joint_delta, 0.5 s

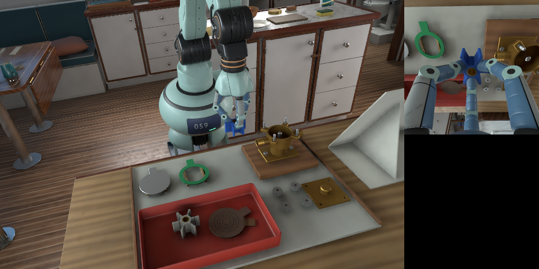R joints -1 9 105 0 57 -58, 430 7 168, 0 0 -100, 51 86 0, 20, tips 0 -17 146, 15 9 146, -16 9 147. Torso joints 248. Base. Camera 1074 -208 593, -81 15 -56, 24 97 -8

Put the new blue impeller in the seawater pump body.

R363532443478530646485t500506497i493496497m508494496
